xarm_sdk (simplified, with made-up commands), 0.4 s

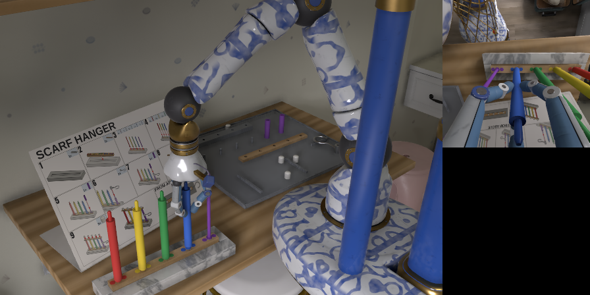R 257 340 156, -2 0 -100, 50 86 0, 12, tips 0 -13 146, 13 8 146, -12 7 146. Base. Camera -531 822 834, 70 -51 -49, -59 -81 0
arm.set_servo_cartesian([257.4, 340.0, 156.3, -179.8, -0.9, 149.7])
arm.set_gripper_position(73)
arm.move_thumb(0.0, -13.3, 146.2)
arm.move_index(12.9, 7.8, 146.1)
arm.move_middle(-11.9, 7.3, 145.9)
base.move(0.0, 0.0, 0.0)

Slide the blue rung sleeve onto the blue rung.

arm.set_servo_cartesian([257.6, 340.5, 153.6, -180.0, -0.9, 149.7])
arm.set_gripper_position(108)
arm.move_thumb(0.0, -16.5, 146.4)
arm.move_index(16.0, 9.4, 146.5)
arm.move_middle(-14.7, 8.7, 146.3)
base.move(0.0, 0.1, 0.0)
